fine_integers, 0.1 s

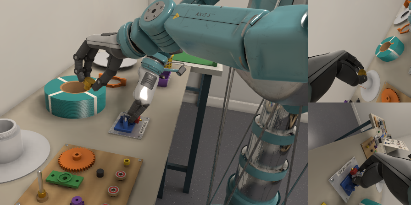R 422 -9 37, 36 -20 -91, 19 97 -13, 7, tips 17 31 124, 15 61 125, 6 45 63. L 519 120 199, 36 -10 -93, -70 62 -34, 18, tips 16 -30 124, 21 -63 125, 4 -62 125. Base. Camera 446 686 450, -10 -88 -46, -99 7 9
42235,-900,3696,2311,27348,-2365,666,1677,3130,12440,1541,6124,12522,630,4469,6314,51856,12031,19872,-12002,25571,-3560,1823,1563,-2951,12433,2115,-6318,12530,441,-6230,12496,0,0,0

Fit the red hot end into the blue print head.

42333,-1001,3289,2530,27250,-1294,0,1916,6680,10776,2223,2874,10855,622,4425,6341,51888,12058,19831,-12007,25576,-3560,331,1671,-4179,12113,2070,-5502,12229,467,-5751,12306,4,13,3
